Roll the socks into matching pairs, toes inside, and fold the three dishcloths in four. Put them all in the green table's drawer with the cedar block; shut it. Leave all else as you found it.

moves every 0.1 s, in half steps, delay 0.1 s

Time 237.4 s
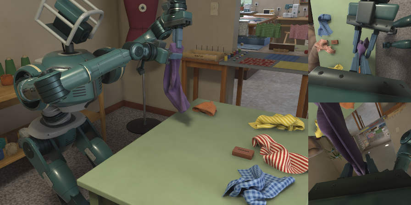C521 R523559540574519565439479576036e424565458 L522552539498595469434522572006e508544615

R500500500500500500464
hold
hold
hold
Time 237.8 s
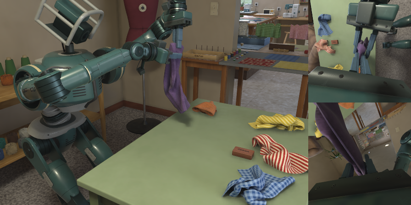C521 R523559540574519565439479576022e424565458 L522552539498595469434522572006e508544615

hold
hold
hold
hold
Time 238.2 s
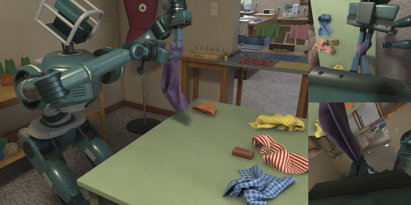C521 R523559540574519565439479576004e424565458 L522552539498595469434522572006e508544615

hold
hold
hold
hold
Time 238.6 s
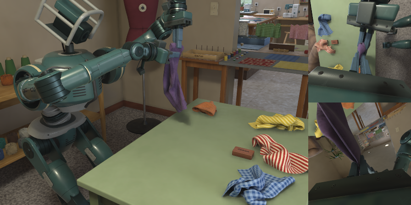C521 R523559540574519565439479576004e424565458 L522552539498595469434522572006e508544615

hold
hold
hold
hold
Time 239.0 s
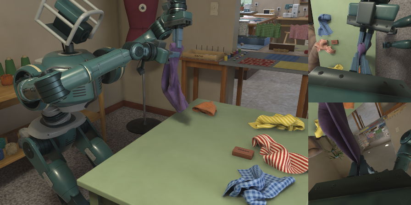C521 R523559540574519565439479576004e424565458 L522552539498595469434522572006e508544615

hold
hold
hold
hold
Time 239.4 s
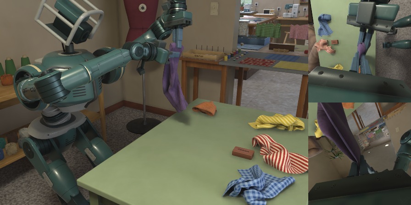C521 R523559540574519565439479576004e424565458 L522552539498595469434522572006e508544615

hold
hold
hold
hold
